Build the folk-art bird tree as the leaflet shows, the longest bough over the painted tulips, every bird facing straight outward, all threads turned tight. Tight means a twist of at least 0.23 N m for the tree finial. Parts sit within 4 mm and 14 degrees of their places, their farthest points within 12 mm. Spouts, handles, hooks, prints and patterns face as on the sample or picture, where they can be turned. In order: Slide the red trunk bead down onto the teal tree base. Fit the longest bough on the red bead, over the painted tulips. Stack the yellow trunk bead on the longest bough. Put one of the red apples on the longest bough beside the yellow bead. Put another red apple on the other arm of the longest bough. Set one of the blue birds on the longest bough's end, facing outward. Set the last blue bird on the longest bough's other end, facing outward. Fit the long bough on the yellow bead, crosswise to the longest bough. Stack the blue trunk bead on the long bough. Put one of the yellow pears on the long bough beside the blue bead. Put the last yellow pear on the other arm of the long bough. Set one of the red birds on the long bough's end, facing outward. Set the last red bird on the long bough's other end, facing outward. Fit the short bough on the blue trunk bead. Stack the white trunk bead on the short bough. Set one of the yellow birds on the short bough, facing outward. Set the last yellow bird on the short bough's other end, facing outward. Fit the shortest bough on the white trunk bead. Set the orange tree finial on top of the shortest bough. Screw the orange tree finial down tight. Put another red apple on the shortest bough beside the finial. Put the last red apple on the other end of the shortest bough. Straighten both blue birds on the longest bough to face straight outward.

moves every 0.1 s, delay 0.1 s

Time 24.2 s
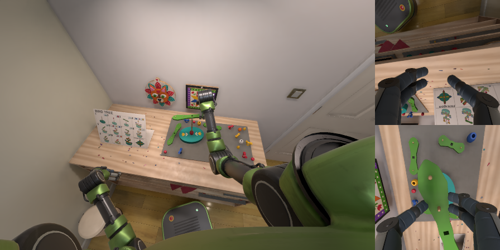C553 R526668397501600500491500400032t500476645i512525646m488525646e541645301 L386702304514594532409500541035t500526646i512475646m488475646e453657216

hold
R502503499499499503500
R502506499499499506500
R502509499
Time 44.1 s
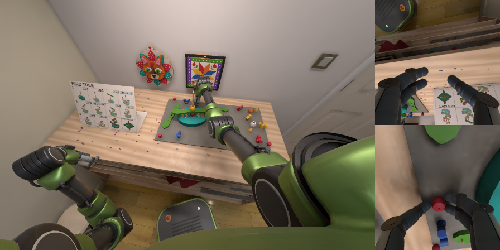C553 R515672434480598498486495401020t500482646i512519646m488518647e538616332 L386641304514594532409500541035t500526646i512475646m488475646e431656239

Rt500499500i500496501m500500499
Ri500496501
Rt500503499i500499500m500497499
Rt500508498i500499499m500494499
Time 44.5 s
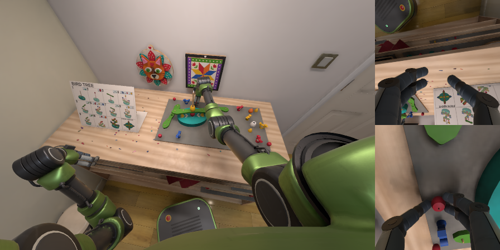C553 R515672434480598498486495401020t500481646i512517647m488518646e538616332 L386641304514594532409500541035t500526646i512475646m488475646e431656239

Rt500506499i500500499m500496500
Ri500499499m500496499
R500499498t500504499i500498499m500495499
Ri500497499
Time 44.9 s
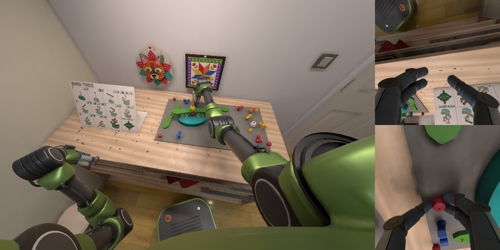C553 R515672434480598498486495401018t500483646i512518647m488518647e538616332 L386641304514594532409500541035t500526646i512475646m488475646e431656239

hold
hold
R500497499
R501493499m500494498
R501483498t500505498
